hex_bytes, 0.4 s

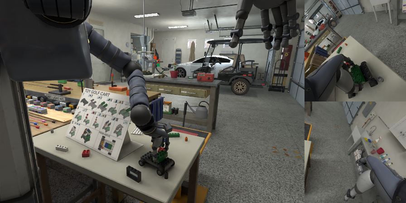R 218 -28 400, 0 100 0, 92 0 40, 96, tips 15 -12 123, 21 106 124, 4 106 125, -13 107 122, -28 104 102. L 39 394 656, 0 100 0, -62 0 -79, 38, tips 15 -11 124, 15 -83 125, 6 -45 63, -10 -43 56, -22 -42 51. Base. Camera 458, 0 25 97, 100 -1 0

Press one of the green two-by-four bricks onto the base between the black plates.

8008008008008008000008008008008008008008008008008008008008008008007DB7FF82D81092381EC33800800800800800800800800800800800800800800800800800800
